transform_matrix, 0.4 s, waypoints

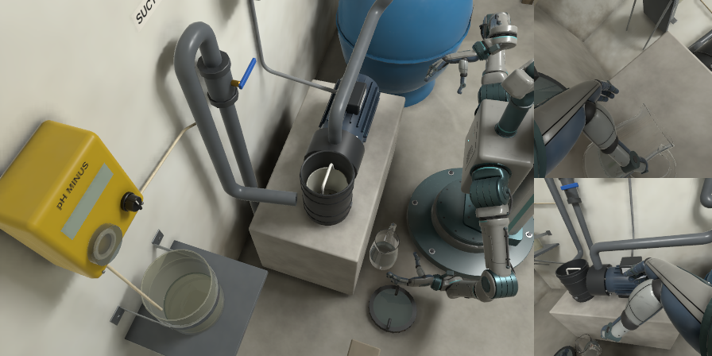R 272 -87 782, 22 69 -68, 97 -26 6, 93, tips 15 -10 122, 21 103 119, 4 105 123, -13 105 119, -28 101 98. L 272 335 174, 76 -65 2, -65 -76 0, 93, tips 15 23 116, 21 -116 111, 4 -117 116, -13 -118 112, -28 -113 90. Camera 412 1046 1975, 24 -47 -85, -95 -28 -12
right matrix: 0.136 0.965 0.223 0.272 0.673 -0.255 0.694 -0.087 0.727 0.056 -0.684 0.782; gripper: 0.093; thumb: 0.015 -0.010 0.122; index: 0.021 0.103 0.119; middle: 0.004 0.105 0.123; ring: -0.013 0.105 0.119; little: -0.028 0.101 0.098
left matrix: -0.017 -0.645 0.764 0.272 0.018 -0.764 -0.645 0.335 1.000 0.003 0.025 0.174; gripper: 0.093; thumb: 0.015 0.023 0.116; index: 0.021 -0.116 0.111; middle: 0.004 -0.117 0.116; ring: -0.013 -0.118 0.112; little: -0.028 -0.113 0.090

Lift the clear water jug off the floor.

right matrix: 0.136 0.965 0.223 0.272 0.673 -0.255 0.694 -0.087 0.727 0.056 -0.685 0.782
left matrix: -0.017 -0.652 0.758 0.333 0.019 -0.758 -0.651 0.272 1.000 0.004 0.025 0.159; thumb: 0.015 0.022 0.115; index: 0.021 -0.115 0.111
